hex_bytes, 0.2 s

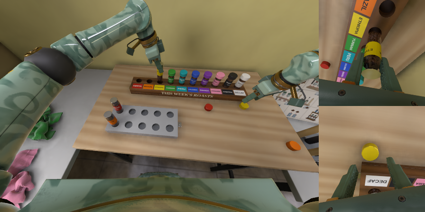R 424 388 301, -4 98 17, -97 0 -26, 53. L 5 320 438, 34 94 4, -8 -1 100, 29. Base. Head 0 56. Camera 452, 0 83 56, 100 0 0

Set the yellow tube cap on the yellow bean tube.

83E7F78E78008008008538328108A3800800800D1E800800800800800
